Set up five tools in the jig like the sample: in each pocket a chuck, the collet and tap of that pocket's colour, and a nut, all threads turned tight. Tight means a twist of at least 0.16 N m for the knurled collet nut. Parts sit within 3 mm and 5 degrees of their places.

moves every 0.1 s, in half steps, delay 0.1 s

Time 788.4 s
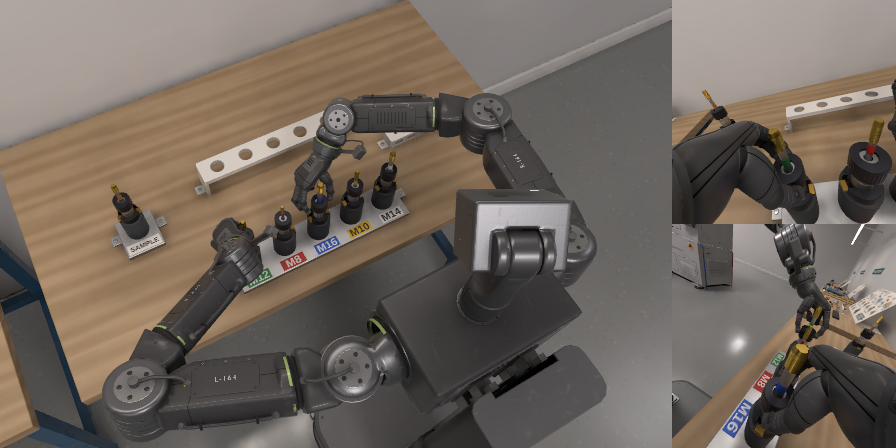C563 R502781407520593468415500448046t513510605i520568606m505569605r492534555l482533550e585731424 L463781385531591529570499429034t513487605i520441605m505439605r492466555l482467550e438721288

L504500502500586500500t502474493i498511497m500512495r500500497l500500498
L500498504502594501500t502470490i498516496m499516494l501500498e498494508
L498496508503594499500t502471490i498517495m499518493l501500498
L500494509504588500500r500500498l501499498
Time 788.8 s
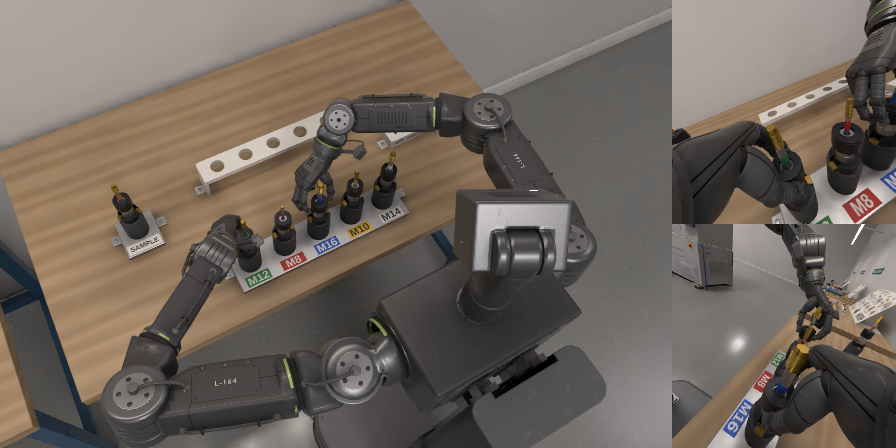C563 R502781407520593468415500448046t513510605i520568606m505569605r492534555l482533550e585731424 L464782385540591511531498405029t514482604i520440605m505440605r492466553l482467548e438720288

L503494508505582498500r500500498
L504494506504578497500m500515494r500500498l500500498
L504496505502578496500t500470489r500500498l500500498
L506494505501578498500
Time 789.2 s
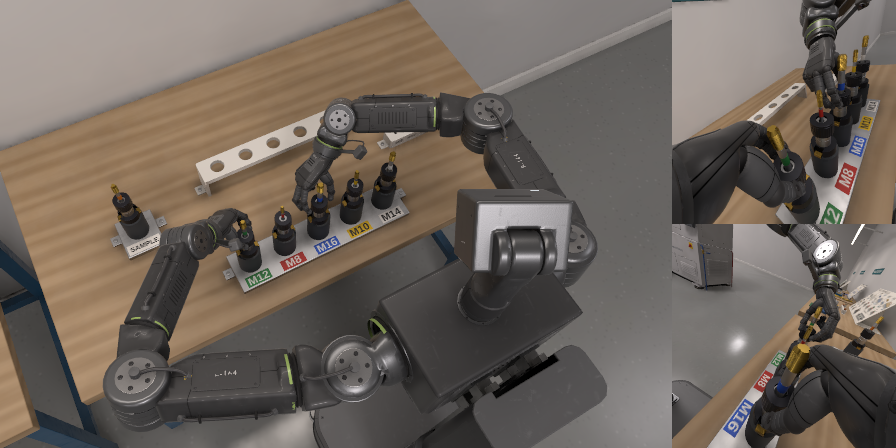C563 R502781406520593468415500448046t513510605i520568606m505569605r492534555l482533550e585731424 L463782386541591493486499401029t516483605i520441605m504442604r492466551l482466546e437722296

L509494505501576498500t497470489m501514495r500500498l500500498
L509494505501576498500
L510494503501574498500
L508494502500558500500t494469489r500499499l500499499
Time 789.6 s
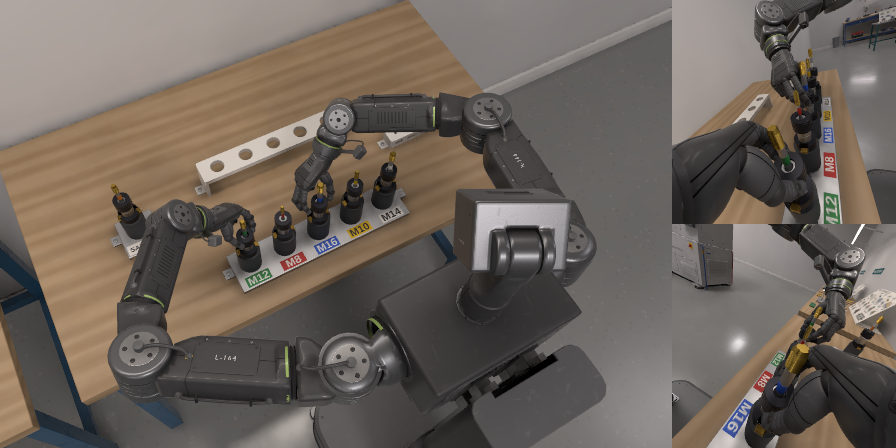C563 R502781407520593468415500448046t513510605i520568606m505569605r492534555l482533550e585731424 L463782386536591477447500415029t518483605i520442605m504442604r492466549l482467544e437724307

L507494499500538500500
L504498497500486500500t491469488i499514496m501512496
hold
L499498497t491469488r499499499l500499499
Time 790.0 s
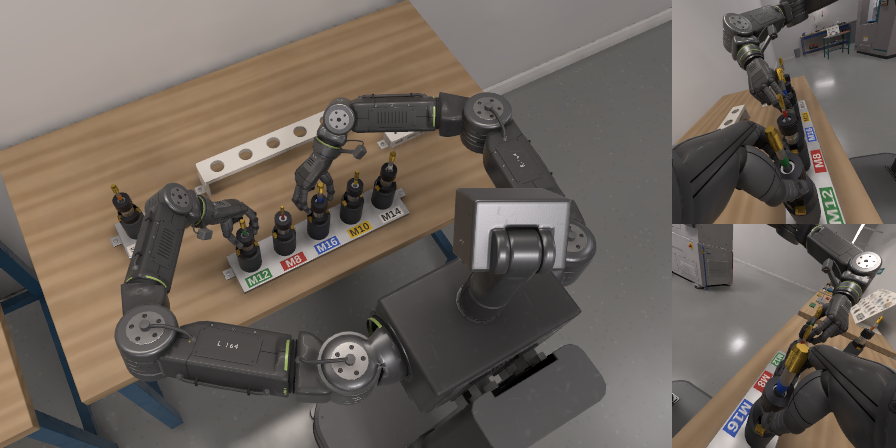C563 R502781407520593468415500448046t513510605i520568606m505569605r492534555l482533550e585731424 L464782386533591474437501423028t518484605i520443605m505443604r492465548l482466543e437725308

hold
hold
L502498501499508502500
L504496502500522500500
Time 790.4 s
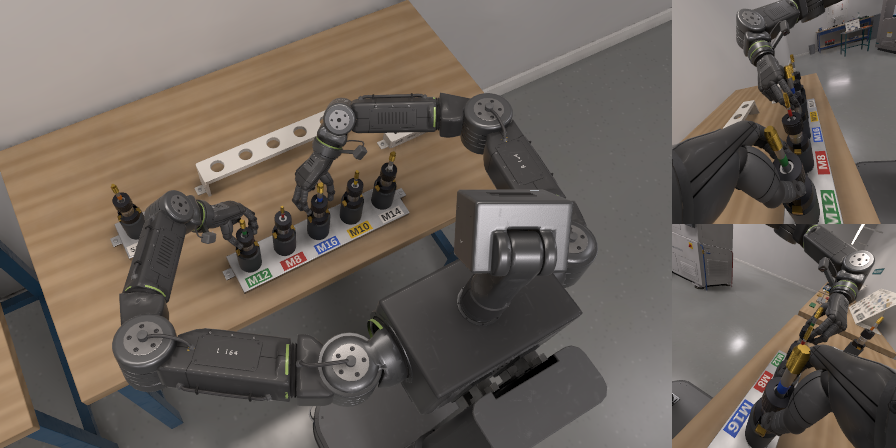C563 R503781406520593468415500448046t513510605i520568606m505569605r492534555l482533550e585731424 L464782386534591475441500419029t516483605i520442605m505442605r491464547l482465542e437725308

L505496503500530500500t492469488r500499500
hold
hold
L502496501500508500500
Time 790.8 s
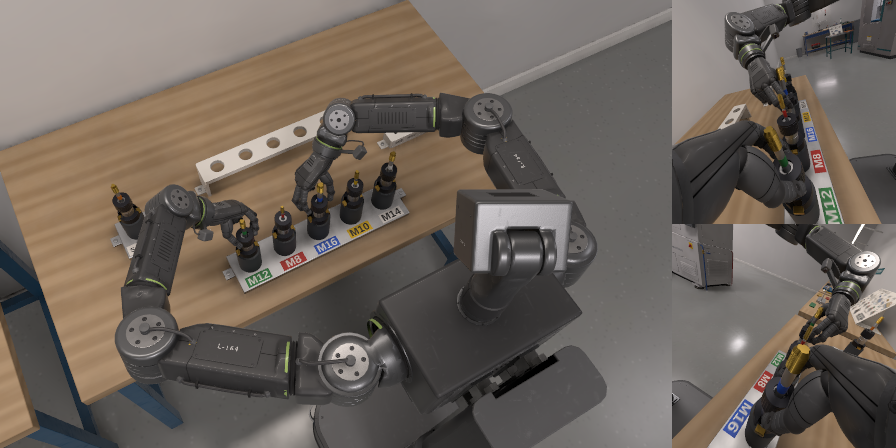C563 R502781406520593468415500448046t513510605i520568606m505569605r492534555l482533550e585731424 L464782386531591472432500426028t516483605i520443605m505442605r491464547l482465542e438725311

L503498499500500500500
hold
Lt490469488i499512497
hold
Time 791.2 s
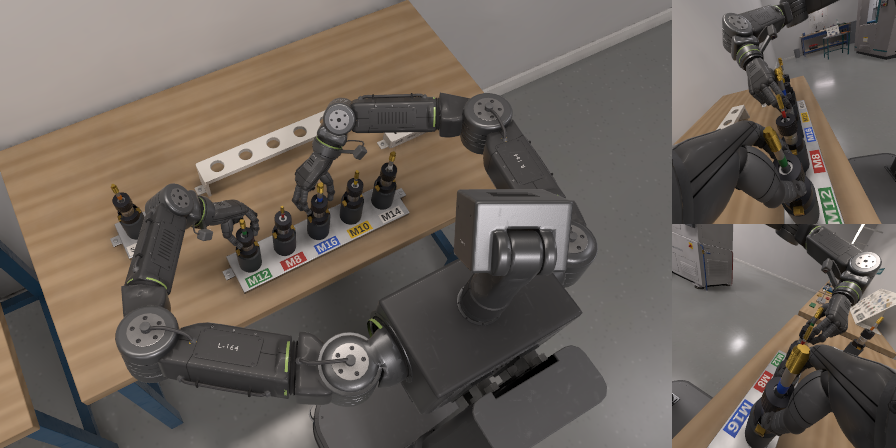C563 R502781406520593468415500448046t513510605i520568606m505569605r492534555l482533550e585731424 L464782386532591472433501426028t516483605i520443605m505442605r491464547l482465542e438725311

hold
Rt500502500i500497500m500498501
Rt500505500i500495500m500495501 Lt489469488i498511497
R503500499500502500500
Rt500504500i500495500m500495500
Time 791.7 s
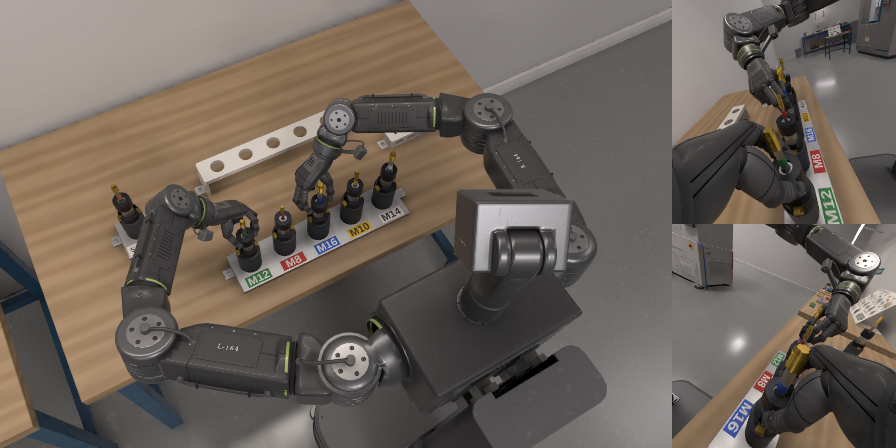C563 R502781406520593468415500448039t513513605i520564606m505565606r492534555l482533550e585731424 L464782386532591472433501426028t515483605i521444605m505442605r491464547l482465542e438725311

Rt500504500i500495500m500494500
R502498501500504500500t500499500i500494500m500494500
R502498501500508500500i500494500m500494500
R504498502499522502500t500502499i500499499m500499499
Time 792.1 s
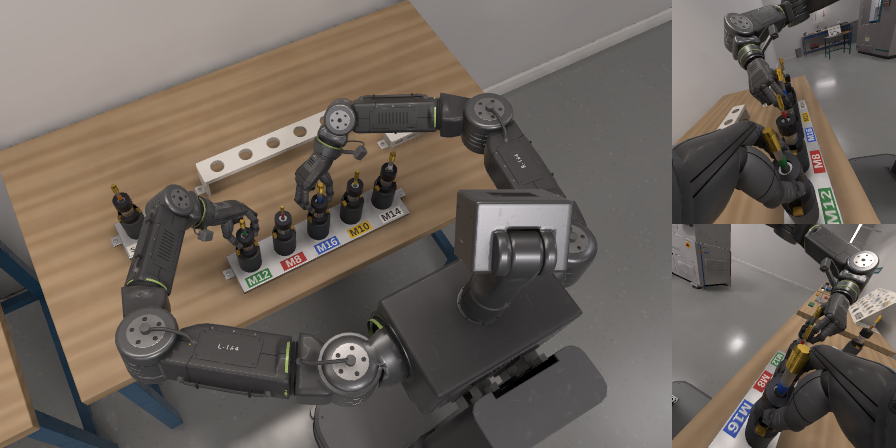C563 R502781406519593468413501450034t513513605i520559606m505560606r492534555l482533550e586731424 L464782386532591472433501426028t515483605i520443605m505441605r491464547l482465542e438725311

R505500503499540502500t501515497i499494498m500494497r500500499
R507500504500564500500t502528492i499489496m499489495r500500497l501500498
R508500502500584500500t503534489i498484495m499484494e564452515
R508498502502594501500t503532489i498484495e555420510
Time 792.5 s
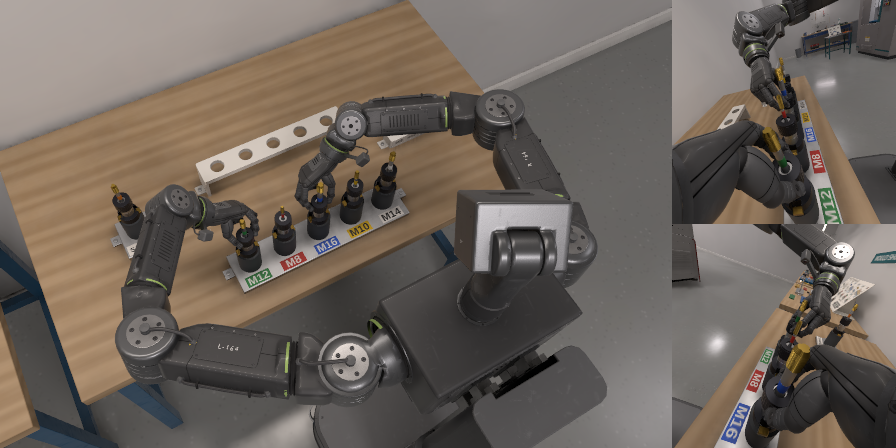C563 R503781407509593464402501478029t513516604i520558605m505559605r492534553l482533548e594728427 L464782386532591472433501426028t515483605i520444605m505441605r491464547l482465542e438725311

R508498502501598503500t503532489i498483495r500500498l501500498
R509498500499590502500r500500498e509382491
R510498498496582503500r500500498l500500498e505418491
R509498496496576503500e508476497
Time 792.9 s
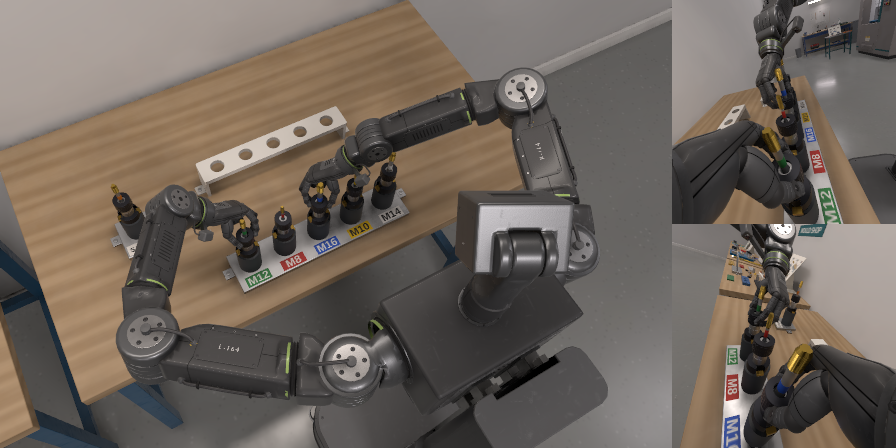C563 R503782407490593465404501530029t512517604i521558605m505558605r492533551l483533546e598711426 L464782386532591472433501426028t515483605i520444605m505441605r491464547l482465542e438726311

R509498496496574503500r500500498l500500498e513524505
R508498497499576502500t506531489m500483493r500500498e510544507
R505498498501576503500
R504498500501578503500t510529490i496482494m499481492r500501498l500501499
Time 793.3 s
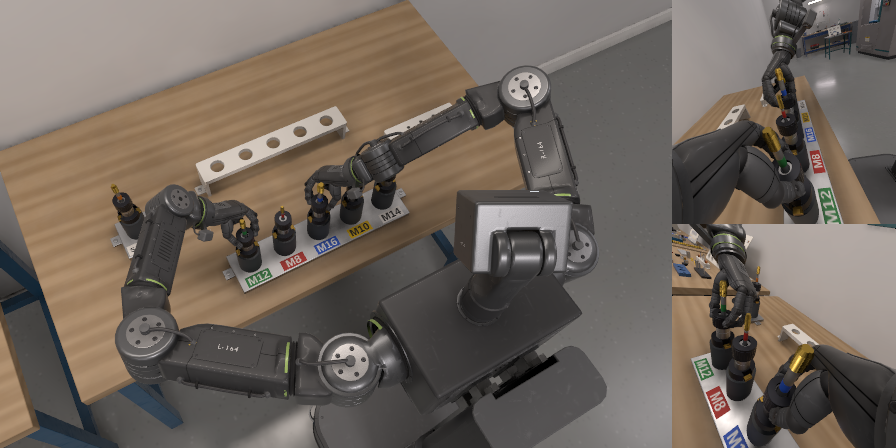C563 R503781406477593471424501565028t508519603i522558605m506561606r492533549l482533544e599715427 L464782386532591472433501426028t515483605i520444605m505441605r491464547l482465542e438726311

R504498500501578503500e467536499
R504498500501574503500
R505498498502566501500t513529490r500501499l500501499e448510492
R504498500502548501500e456496493
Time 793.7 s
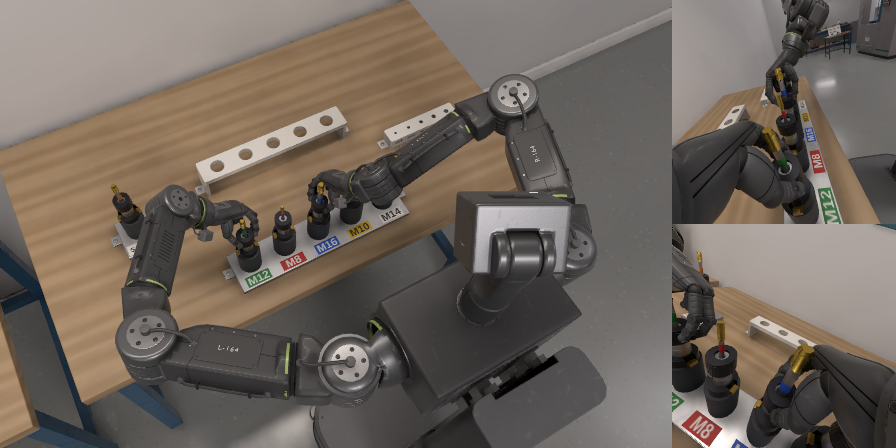C563 R503781406467593483455501589027t504519603i522557605m506561606r492534548l482534543e593720426 L464782386532591472433501426028t515483605i520444605m505441605r491464547l482465542e438726311

Rt518529490m499480492
R504500502500488500500e513504502 L504498500500500500500e501502503
Rt519530489i495482493m499482492r499501500
hold
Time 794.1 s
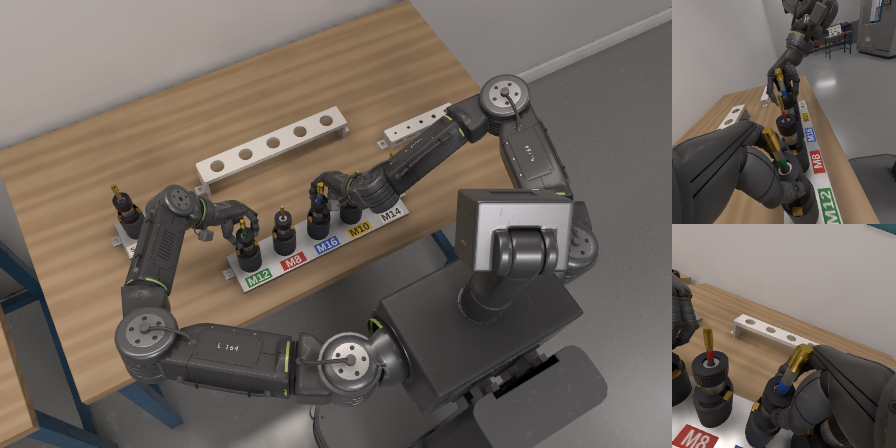C563 R504781407466593484458500591028t507518603i522558605m506559605r492535547l482535543e593719426 L464782386532591472434501425028t514483605i520444605m505441605r491464547l482465542e438726310

Rt518531489i495481493 L502498501
hold
hold
R502500496499510502500t518532487m499483493
R502498496500524500500e476496494
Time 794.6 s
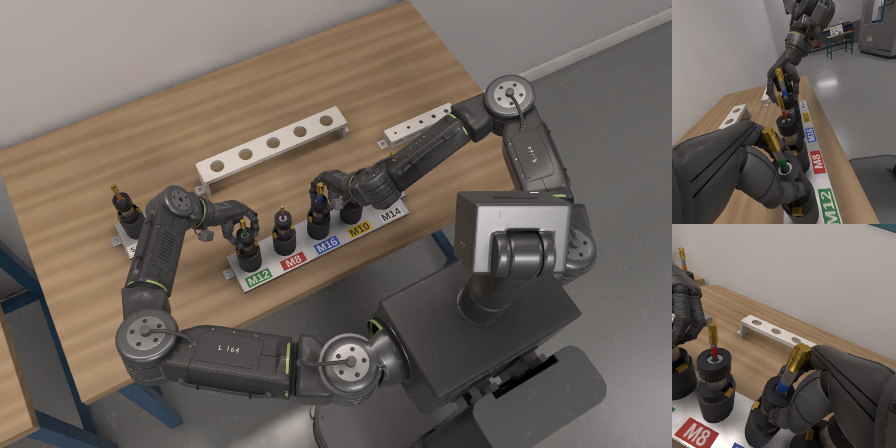C563 R503781407467593483455500589028t508518604i520559605m505559605r491536547l482535543e593720426 L464782386532591472434501425028t514483605i520444605m505441605r491464547l482465542e437726310

R502498496500530500500
R502498496500524500500
hold
R501500498500494500500 L503498499500500500500
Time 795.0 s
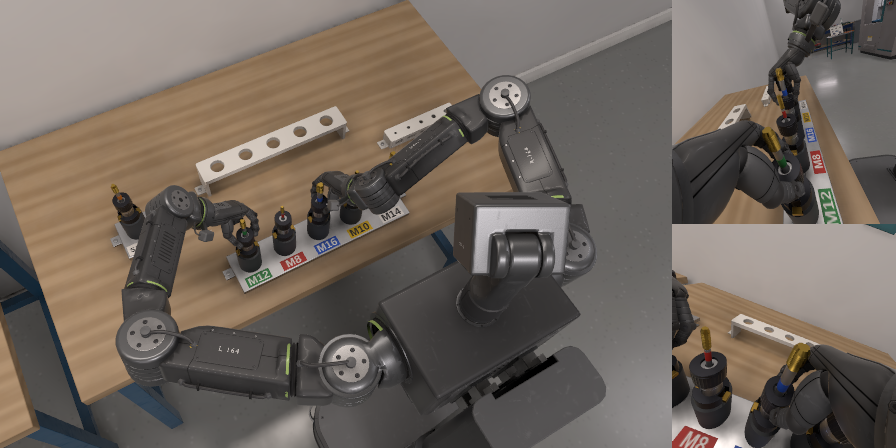C563 R504781407465593487466500594027t508518604i519559605m505558605r491536547l482535543e591719426 L464782386532591472434501425028t514483605i520444605m505441605r491464547l482465542e437727310

Rt517531488m499486494
hold
hold
hold
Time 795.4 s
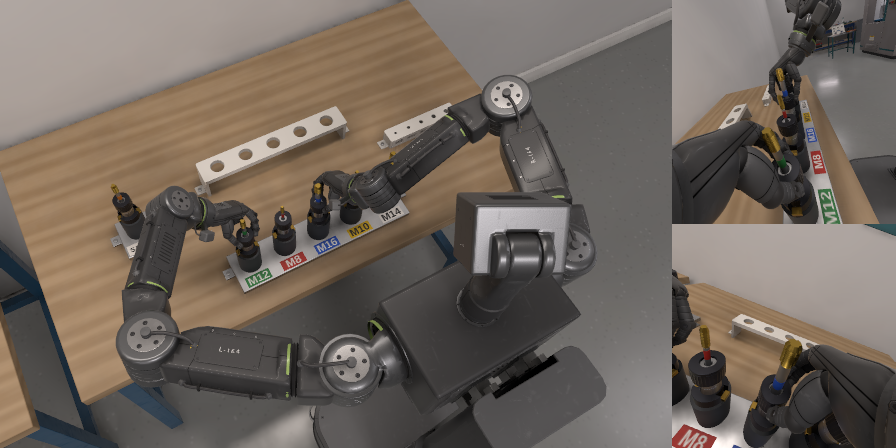C563 R504781407466593486463500593027t511518604i519559605m504557604r491536547l482535543e592719426 L465782386532591473435501424028t514483604i520444605m505441605r491464547l482465542e437727309

hold
R501500498500500500500 L501500498500500500500
hold
Ri498479493m500488495
hold
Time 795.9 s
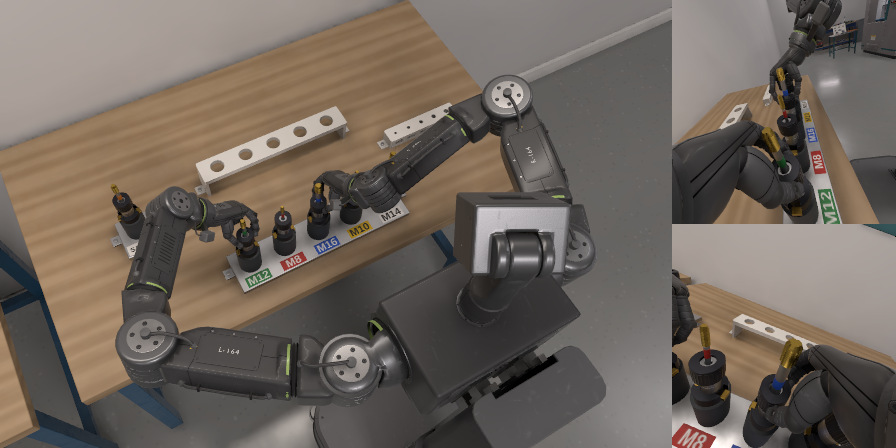C563 R504781407466593486462500592027t512518604i519559605m504556604r491536547l482535543e592719426 L465782385533591473436500424028t513483604i520444605m505441605r491464547l482465542e437727309

R501500498500500500500 L501500498500500500500
hold
hold
hold
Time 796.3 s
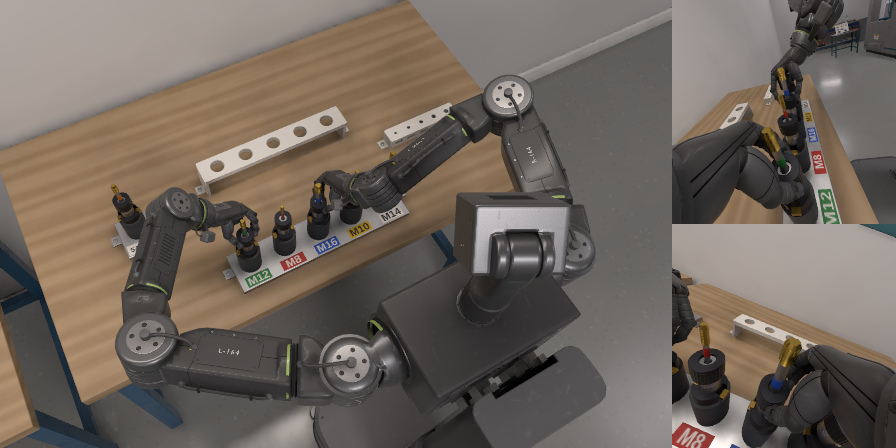C563 R505781407466593486461499592026t514518604i518559605m504555604r491536547l482535543e593719426 L465782385533591473437500423028t513483604i520444605m505441605r491464547l482465542e437726309

Rm501491497
R497498496t511527490i499482494m501493497 Lt496473491i499509497m501511497
R496498495t505512498i499492498m500497499 L500498500500504500500t495489497i500504499m500505499
R492498494497504501500t499500500i499500500m499500500 L500498500500506500500t500501500i500499500m499500500
Rt500499500i499501500m499501500 Lt499501500m500499500
Rt501499500i500502500m500502500 Lt499501500i500498500m500498500
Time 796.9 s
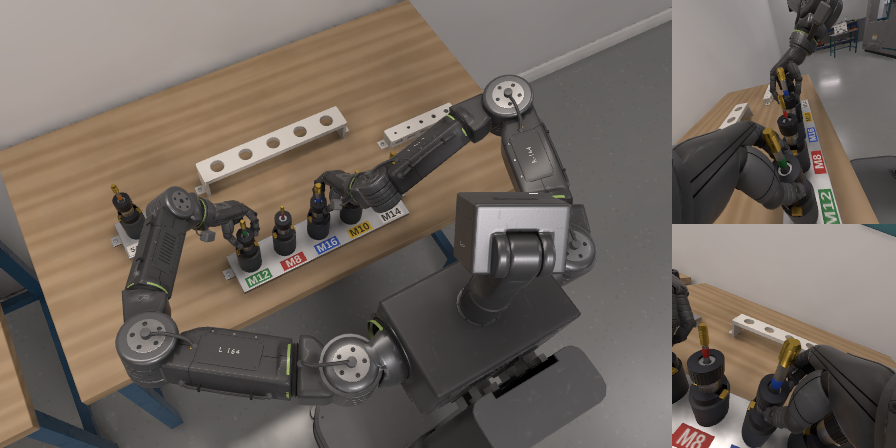C563 R504781407465593486462500593030t512516604i518561606m503555604r491536547l482535543e592719426 L465782386532591473435500424032t515486605i521443605m504440605r491464547l482465542e437727309

R496498495t502498500i500502500m500503500 Lt498501500i500498500m501497500
R497494496t502496500i500504500m501505500 L501496498501502498500t498503499i500495500m500495500
R501474498t501492500i501509500m501512501r500498502l500499501 L503476499t498508499i499489500m500490500r500500503l500501501
R503448499t500494500i501507500m502513501r500499505l500498505 L503452499500502500500t499505500i499491500m500493500r500502505l500501503
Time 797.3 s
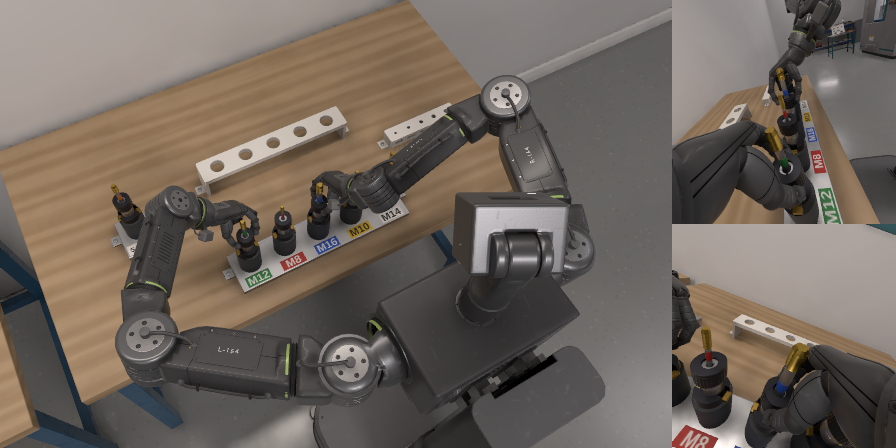C563 R503780407465593486463500593040t514511604i518566606m504562604r491535548l482535543e592719426 L464781386533590473434501425041t513489604i521437605m505434605r491464547l481465543e437726309

R503414499t499497500i501503500m502508501r500499504l500499503e508438493 L505418498t500502500m500497500r501503505l501502506
R504384497t499501500i501500500m501502500e511402483 L505392498r500502504
R504366502503500495500r500500502l501499502e510376471 L500378496505500507500r500500503l500500502
R505358512505500485500l501499503e507366459 L494380490511500514500t500499500r500500503l500500501
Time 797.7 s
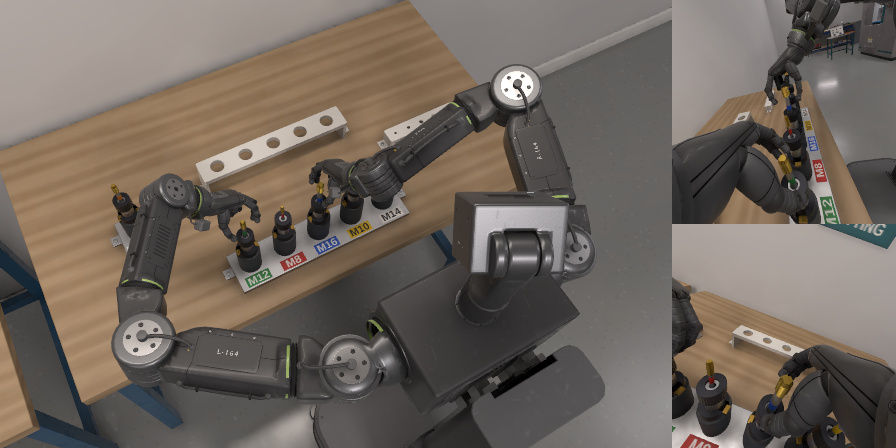C563 R503764407466593486463500593048t513509604i520569606m505570605r491534552l482533547e593706424 L464766386531591473434501425048t513491604i520431605m505431605r492466553l482467548e437721308

R510370539510500476500e510378454 L477396479520500523500r500500502l500500501
R515388568512500468500r500500502e513394453 L456416467526500529500
R522418599514500464500l500500501e511430465 L437444457528500532500l500500501
R527446619515500463500r500500502e503456477 L424468450529500535500
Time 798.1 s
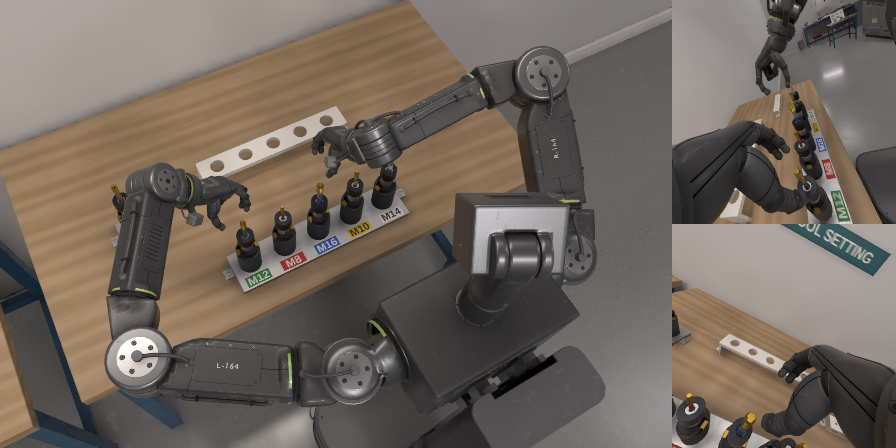C563 R506746417481598492463500593047t513509604i520569606m505570605r491534554l482532549e596688417 L457752382518597485434501425047t513491604i520431605m505431605r492466555l482467549e437717299

R528474617513500466500e494470481 L427488454527500531500
R524494602513500471500e486484488 L438502459522500527500
R518502570510500480500 L459506470515502519500
R513504540
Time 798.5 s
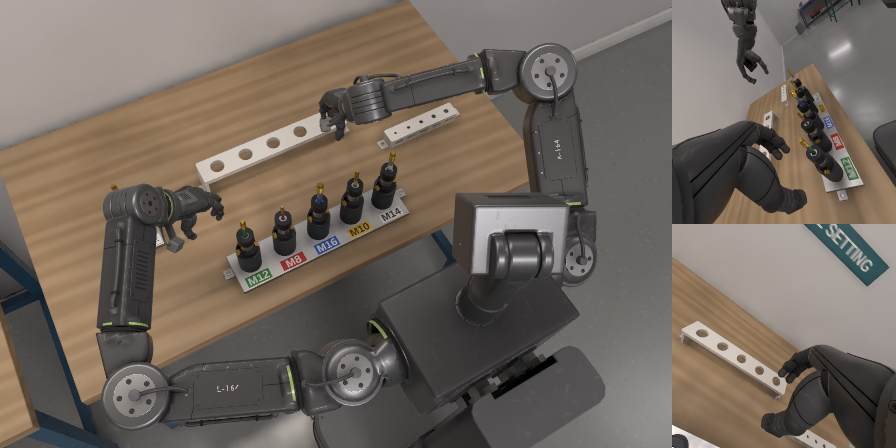C563 R509743434498600498463501593047t513509604i520569606m505570605r491534555l482532550e595684415 L446751375502600499434501425047t513491604i520431605m505431605r492466555l482467549e438719288

hold
hold
hold
L503498499
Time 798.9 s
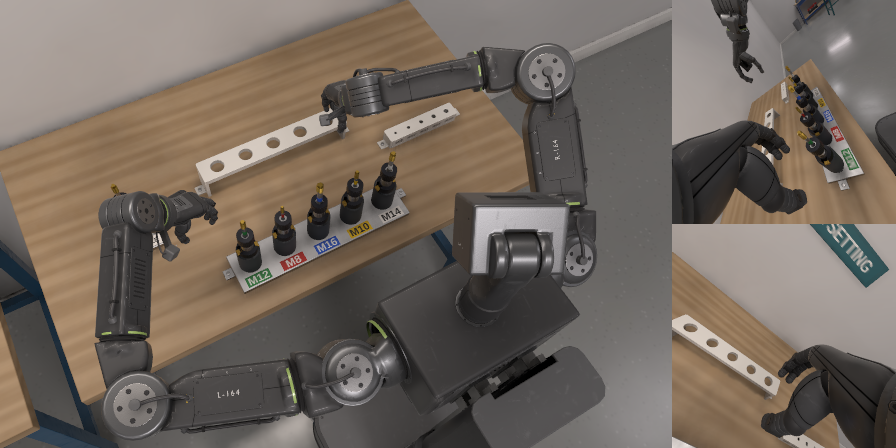C563 R510744436500600500463500593047t513509604i520569606m505570605r491534555l482532550e595684415 L445751375500600500434500425047t513491604i520431605m505431605r492466555l482467549e438719287

hold
hold
R501500498
hold
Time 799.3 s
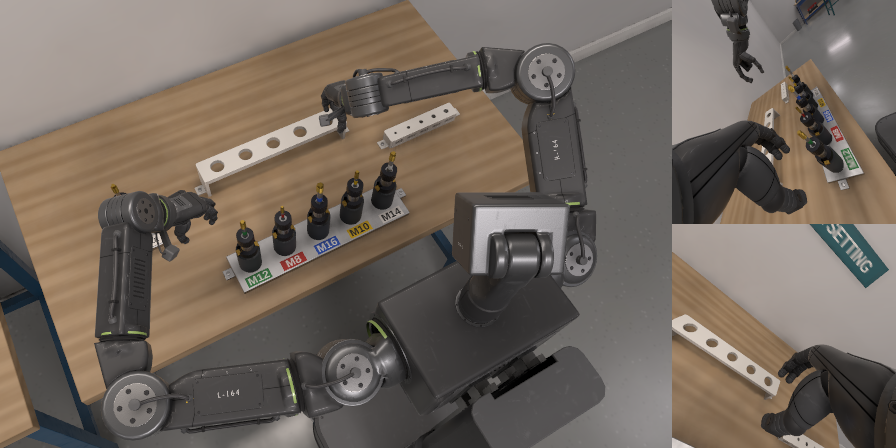C563 R510744436500600500463500593047t513509604i520569606m505570605r491534555l482532550e595684415 L445751375500600500434500425047t513491604i520431605m505431605r492466555l482467549e438719287

hold
hold
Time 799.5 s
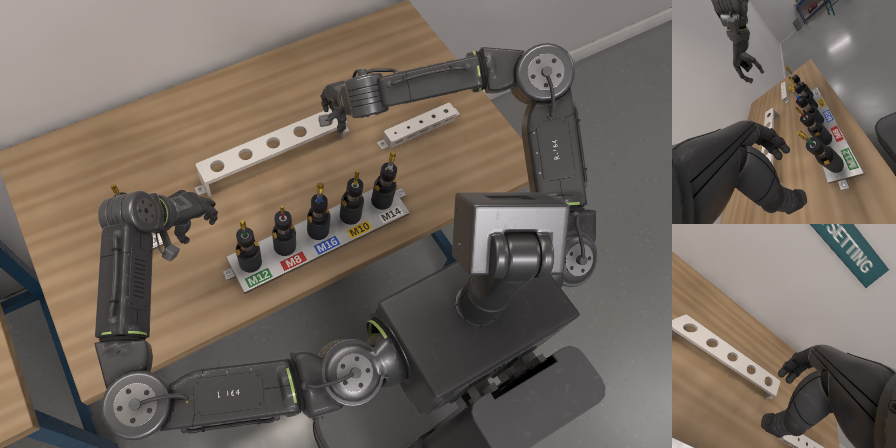C563 R510744436500600500463500593047t513509604i520569606m505570605r491534555l482532550e594684415 L445751375500600500434500425047t513491604i520431605m505431605r492466555l482467549e438719287

R504498497
done
